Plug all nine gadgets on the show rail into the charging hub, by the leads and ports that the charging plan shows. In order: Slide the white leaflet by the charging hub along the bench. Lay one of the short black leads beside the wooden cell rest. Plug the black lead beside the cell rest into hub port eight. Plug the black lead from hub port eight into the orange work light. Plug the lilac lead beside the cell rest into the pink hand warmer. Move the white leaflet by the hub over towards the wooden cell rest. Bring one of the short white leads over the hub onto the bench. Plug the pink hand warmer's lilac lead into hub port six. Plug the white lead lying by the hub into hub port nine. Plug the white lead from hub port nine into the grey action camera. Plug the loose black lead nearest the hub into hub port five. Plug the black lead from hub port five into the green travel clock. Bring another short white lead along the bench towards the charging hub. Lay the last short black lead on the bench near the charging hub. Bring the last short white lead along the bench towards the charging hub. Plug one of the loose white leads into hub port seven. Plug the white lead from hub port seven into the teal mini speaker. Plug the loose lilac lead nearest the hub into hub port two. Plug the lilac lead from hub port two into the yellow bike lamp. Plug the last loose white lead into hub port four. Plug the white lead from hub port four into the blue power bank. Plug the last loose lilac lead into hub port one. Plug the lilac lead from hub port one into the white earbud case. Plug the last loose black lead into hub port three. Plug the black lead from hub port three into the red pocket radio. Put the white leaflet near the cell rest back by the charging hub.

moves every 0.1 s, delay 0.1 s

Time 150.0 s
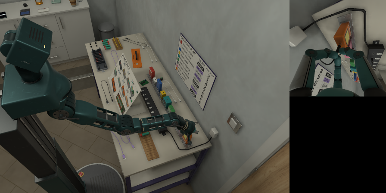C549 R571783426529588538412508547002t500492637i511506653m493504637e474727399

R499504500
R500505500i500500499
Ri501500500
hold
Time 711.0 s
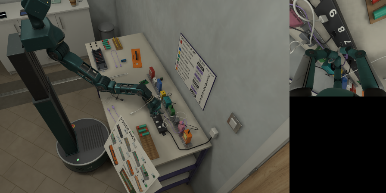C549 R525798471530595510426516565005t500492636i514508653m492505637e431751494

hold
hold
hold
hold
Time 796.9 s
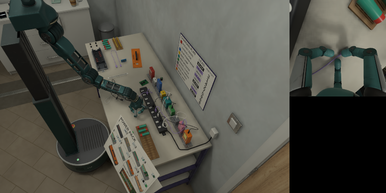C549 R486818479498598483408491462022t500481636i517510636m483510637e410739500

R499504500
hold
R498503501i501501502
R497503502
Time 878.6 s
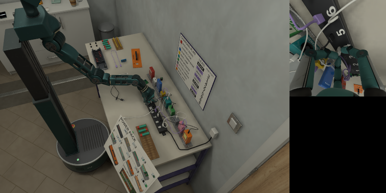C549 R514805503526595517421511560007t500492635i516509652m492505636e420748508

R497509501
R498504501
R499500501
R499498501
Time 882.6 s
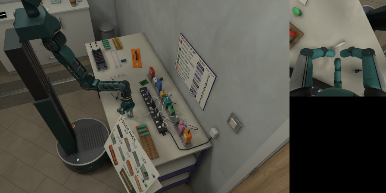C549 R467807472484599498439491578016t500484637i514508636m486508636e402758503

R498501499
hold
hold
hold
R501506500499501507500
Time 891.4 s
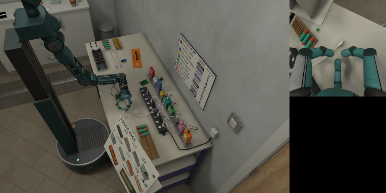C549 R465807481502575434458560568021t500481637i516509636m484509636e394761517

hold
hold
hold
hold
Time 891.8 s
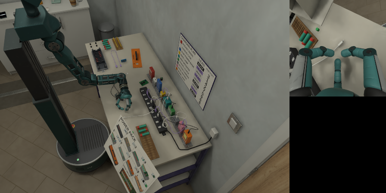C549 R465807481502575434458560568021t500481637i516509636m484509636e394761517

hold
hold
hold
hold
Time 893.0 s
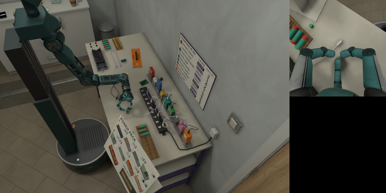C549 R467809479489585449449540576013t500485635i513507634m487507635e398760516

R503503485527493519500t500499502i502501503m498501503
R500502486524493516500m498501502
R497501488520493513500
R496500492515494509500
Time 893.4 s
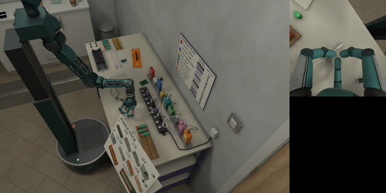C549 R467811474468593479437496578014t500484636i513508636m487508636e407756508

R497499494511496505500
R498499497507498503500
hold
R500500500
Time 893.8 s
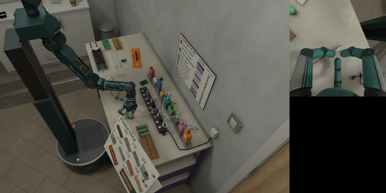C549 R466811472462592490434481573015t500484637i514508637m486508636e411753503

R500501500500500500500
hold
hold
R501507500
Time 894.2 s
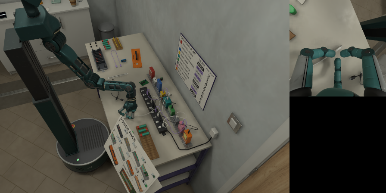C549 R466811472462592491434480573015t500484637i514508637m486508636e411753503

R501515500
R501517500
R501515500
R500511500
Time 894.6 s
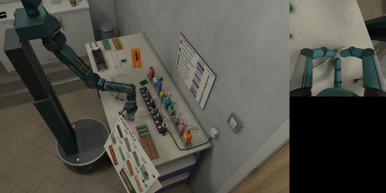C549 R466816472462592491434480573015t500484637i514508637m486508636e412753503

R500509500
R500507500
R500508500
R500508500
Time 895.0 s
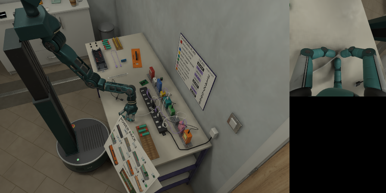C549 R466819472462592490434481573016t500484637i515509635m486508636e413752503

hold
Ri499499503
Rt500499500i499499504
Rt500503500i499500503m502499500
Rt500505500i497499502m504498500
R500508500
Rt500504500m504498500
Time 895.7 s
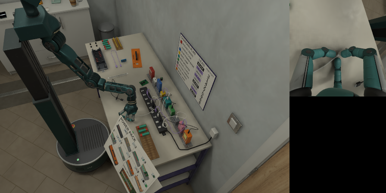C549 R466819472462592490434481573014t500487636i515509634m488507636e413752503

Rt500504500m504498500
Rt500504500i498499503m504498500
Rt500504500i502501503m499500500
Rt500503498i498499500m504497497
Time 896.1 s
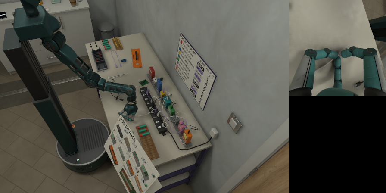C549 R466819472462592490434481573008t500492637i516509634m491505637e413752503

Rt500503497i496498500m505497496
R499507500m505497497
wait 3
R499505500
R499503500
R499500500
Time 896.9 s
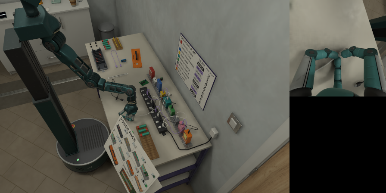C549 R466819472463592490434481573008t500492636i516509633m491505636e413752503

R499497500
R499493500
R500489500
R500485500m505497497
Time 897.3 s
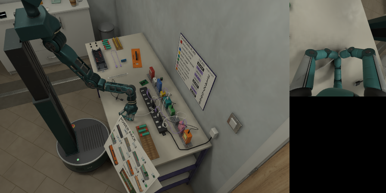C549 R466818472462592491434480573005t500492636i513507634m491505636e412753503

R500481500t500503498
R500480500
R500482500
R500487500
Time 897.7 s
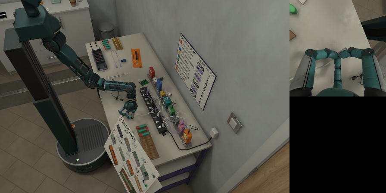C549 R466810472463592490434481573005t500492636i512507634m491505637e411753503

R500493500
R500497501
hold
R500500500
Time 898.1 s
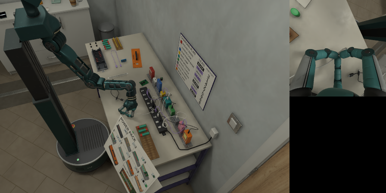C549 R466807472462592491434481573005t500492636i512507634m491505637e411753503

hold
Ri508505503
Ri513507506
Ri514508508
Ri505503505
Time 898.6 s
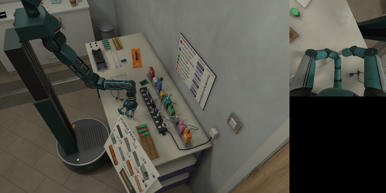C549 R466807472462592491434481573011t500492636i521512638m491505637e411753503

Ri500500504
Ri499499504
Ri498499504
hold
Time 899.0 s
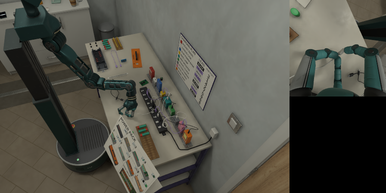C549 R466807472462592491434481573014t500492636i524514644m491505637e411753503

hold
hold
hold
Ri493496502
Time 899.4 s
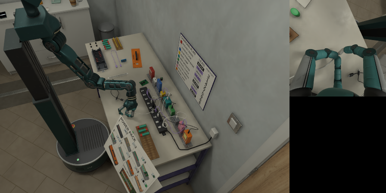C549 R466807472462592491434481573013t500492636i523513646m491505637e411753503

hold
hold
Ri497499501
Ri500500501
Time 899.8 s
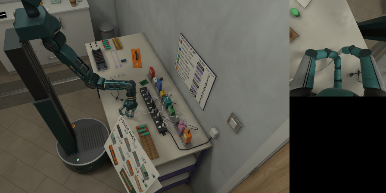C549 R466807472462592491434481573009t500492636i518511649m491505637e411753503

hold
hold
hold
hold
Ri492496501
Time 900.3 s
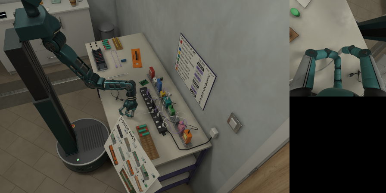C549 R466807472462592491434481573010t500492636i519511649m491505637e411753503

hold
hold
Ri492496501
Ri492496500
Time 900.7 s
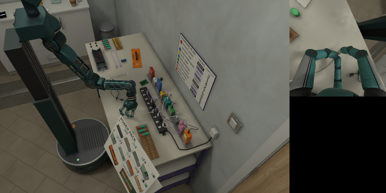C549 R466807472462592491434481573007t500492637i515509652m491505637e411753503

Ri492496500
hold
hold
hold
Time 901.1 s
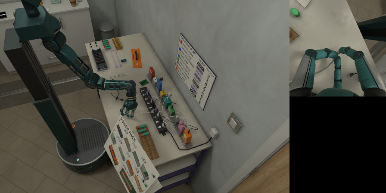C549 R466807472462592491434481573005t500492637i512507655m491505637e411753503

hold
R501495501504505498500
R503489503508511495500
R504482504514518491500
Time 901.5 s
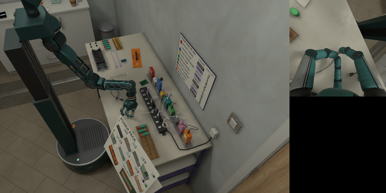C549 R466806472463593493436480574005t500492637i512507655m491505637e412753503

R505477506518523489500
R506474506520526488500
R506473507520526489500
R506472508520525489500
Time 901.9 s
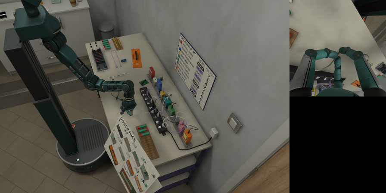C549 R469798475480595524456469585005t500492637i512507655m491505637e412752497

R506472509520525489500
R506472509521526490500
R507472510522526490500
R509471510522525491500
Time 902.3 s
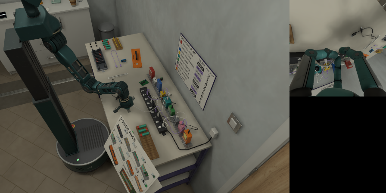C549 R472786480509585552482450584005t500492637i512507655m491505637e409752492

R510471511521525492500
R511471512522526493500
R512472513522526494500
R514471513523525495500
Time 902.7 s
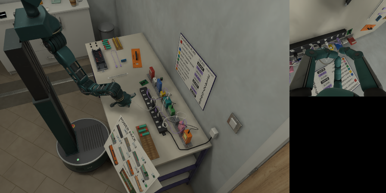C549 R477773485541563566503427568005t500492637i512507655m491505637e404754490

R515471513523525496500
R516471514524525498500
R517472515524525500500
R518472515524524502500
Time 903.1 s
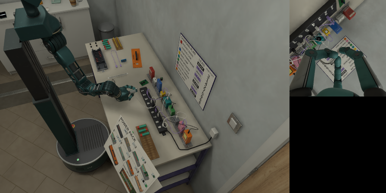C549 R484760490568538562518409537005t500492637i512507655m491505637e400756491

R519472515524523504500
R520473515524522506500
R520473515523521507500
R520475515523521509500
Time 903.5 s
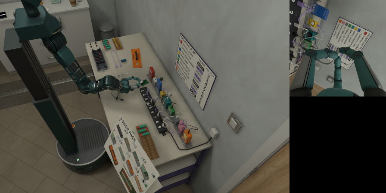C549 R493748496585524546529404496005t500492637i512507655m491505637e402756494

R521476515523520510500
R521478516522519512500
R521479517522519513500
R521481517522519515500
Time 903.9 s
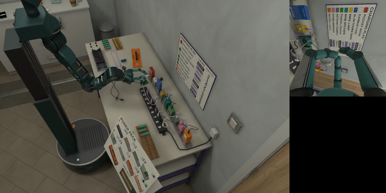C549 R501738502593525528535417458005t500492637i512507655m491505637e409753496

R522482518522519516500
R522484519521519518500
R522486520521519519500
R521489520521519520500
